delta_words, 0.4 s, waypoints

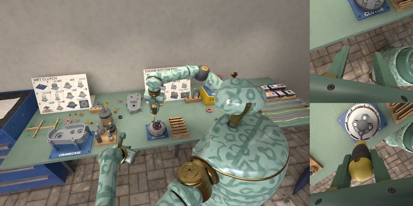R -7 606 626, -1 100 1, 97 1 -25, 32. L -121 690 398, 29 74 60, 90 0 -43, 42. Base. Camera 865, 0 67 75, 100 1 0

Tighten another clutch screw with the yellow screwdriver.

R left 1 down 3 away 3 tipnear 1 cw 56 tipleft 1 close 10 L away 1 B500500500
